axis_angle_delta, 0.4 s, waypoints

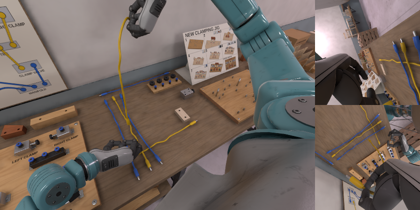R 516 -333 437, 94 16 -31, -35 51 -79, 0, tips 18 37 107, 20 52 108, 7 45 62. L 365 -164 154, 62 -63 -47, 72 70 0, 13, tips 18 -27 107, 18 -67 108, 6 -44 74. Base. Head -45 46. Camera 112 -57 583, 50 -49 -72, -70 -71 0

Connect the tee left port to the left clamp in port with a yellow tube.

right position: 0.0 0.0 0.0; gripper: 0.0; thumb: 0.1 1.2 -0.7; index: 0.2 -1.2 -0.8; middle: 0.0 0.0 -0.1
left position: 7.3 -5.3 -0.1; rotation: 0.55 0.82 0.13 3.0; gripper: 1.3; thumb: 0.0 -0.1 0.0; index: 0.0 0.0 0.0; middle: 0.0 0.0 0.0
base: 0.0 0.0 0.0
